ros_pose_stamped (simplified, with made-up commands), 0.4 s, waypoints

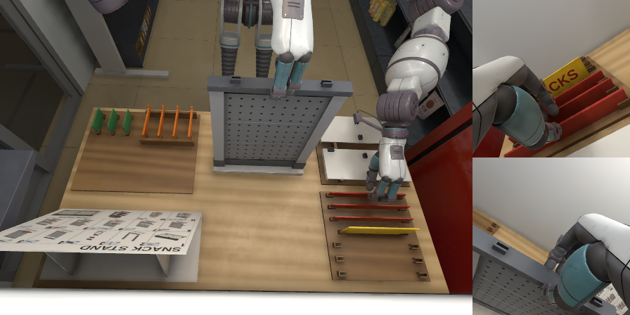R 706 23 1260, 0 -1 -100, 100 -1 1, 23, tips 21 37 153, 30 80 154, 6 81 154. L 804 364 924, 32 0 -95, -95 1 -32, 13, tips 22 -42 153, 30 -76 154, 6 -75 154. Base. Camera 1081 -80 1639, -46 3 -89, -1 100 4
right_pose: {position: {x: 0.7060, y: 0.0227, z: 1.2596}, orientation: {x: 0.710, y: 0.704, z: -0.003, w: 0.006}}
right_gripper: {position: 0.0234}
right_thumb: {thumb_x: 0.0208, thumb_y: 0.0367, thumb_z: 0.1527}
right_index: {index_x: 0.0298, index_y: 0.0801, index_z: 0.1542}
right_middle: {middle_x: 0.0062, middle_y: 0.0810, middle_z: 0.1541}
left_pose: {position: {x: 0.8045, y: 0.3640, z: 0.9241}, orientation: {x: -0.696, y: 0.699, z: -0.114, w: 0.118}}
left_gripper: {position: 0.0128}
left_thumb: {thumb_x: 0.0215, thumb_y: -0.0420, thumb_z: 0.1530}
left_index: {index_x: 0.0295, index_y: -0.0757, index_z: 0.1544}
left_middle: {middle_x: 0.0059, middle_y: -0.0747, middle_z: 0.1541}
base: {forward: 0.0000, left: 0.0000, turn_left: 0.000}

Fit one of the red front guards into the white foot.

right_pose: {position: {x: 0.7060, y: 0.0227, z: 1.2549}, orientation: {x: 0.710, y: 0.704, z: -0.002, w: 0.007}}
right_gripper: {position: 0.0092}
right_thumb: {thumb_x: 0.0239, thumb_y: 0.0600, thumb_z: 0.1450}
right_index: {index_x: 0.0290, index_y: 0.0650, index_z: 0.1497}
right_middle: {middle_x: 0.0065, middle_y: 0.0719, middle_z: 0.1509}
left_pose: {position: {x: 0.8046, y: 0.3631, z: 0.9143}, orientation: {x: -0.695, y: 0.699, z: -0.115, w: 0.118}}
left_thumb: {thumb_x: 0.0213, thumb_y: -0.0419, thumb_z: 0.1531}
left_index: {index_x: 0.0296, index_y: -0.0752, index_z: 0.1540}
left_middle: {middle_x: 0.0054, middle_y: -0.0747, middle_z: 0.1542}
base: {forward: 0.0000, left: 0.0001, turn_left: 0.000}
